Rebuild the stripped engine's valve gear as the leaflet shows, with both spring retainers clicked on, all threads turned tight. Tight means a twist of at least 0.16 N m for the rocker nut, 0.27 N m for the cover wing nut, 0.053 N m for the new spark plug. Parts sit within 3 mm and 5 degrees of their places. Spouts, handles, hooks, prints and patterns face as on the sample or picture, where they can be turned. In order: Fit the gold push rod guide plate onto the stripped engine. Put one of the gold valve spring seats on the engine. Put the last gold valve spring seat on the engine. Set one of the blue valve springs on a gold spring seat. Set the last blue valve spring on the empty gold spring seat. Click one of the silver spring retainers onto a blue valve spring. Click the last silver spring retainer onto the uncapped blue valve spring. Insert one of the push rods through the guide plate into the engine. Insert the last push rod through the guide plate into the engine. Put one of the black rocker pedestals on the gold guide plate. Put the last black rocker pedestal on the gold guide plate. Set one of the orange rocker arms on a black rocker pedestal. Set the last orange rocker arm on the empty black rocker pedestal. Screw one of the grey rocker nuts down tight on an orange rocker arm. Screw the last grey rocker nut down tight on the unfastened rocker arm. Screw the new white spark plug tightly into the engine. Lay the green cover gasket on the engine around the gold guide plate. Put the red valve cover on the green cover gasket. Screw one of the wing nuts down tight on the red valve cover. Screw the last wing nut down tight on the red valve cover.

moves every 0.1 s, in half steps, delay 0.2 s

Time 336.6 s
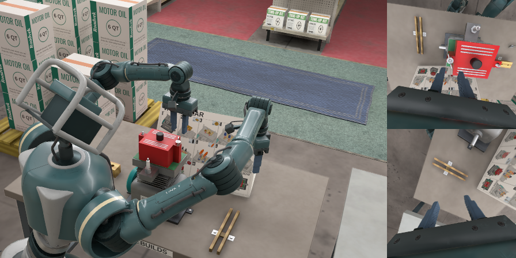C531 R559710544500600500471500596060e529667477 L500699579501600500411501546031e433666608

L504510530500490500500
L503506514
hold
hold
hold
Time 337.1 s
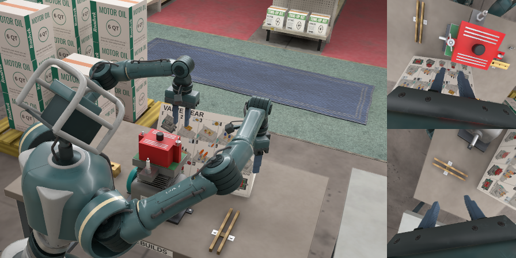C531 R559710544500600500471500596060e529667477 L501700588501600499407501537031e432668609

B500500504
B500500514
B501500528
B501500543
B502501556
B502501566
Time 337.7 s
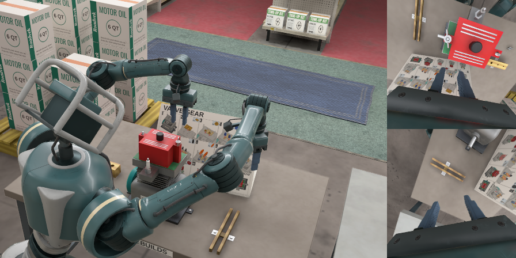C531 R557710552500600500466500594060e530667485 L496700592501600500405501532031e424668610

B502501572
B502501575
B502501574
B502501571
B502501565
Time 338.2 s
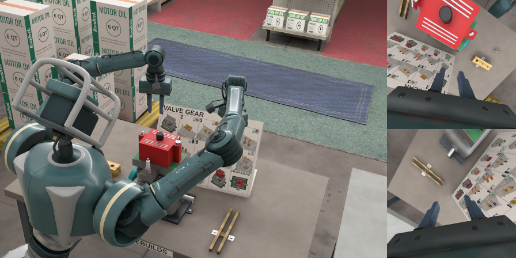C531 R540710586500600500443500582060e531667516 L471700610501600500400501507031e396668609

B502501556
B501500543
B500500529
B500500514
hold
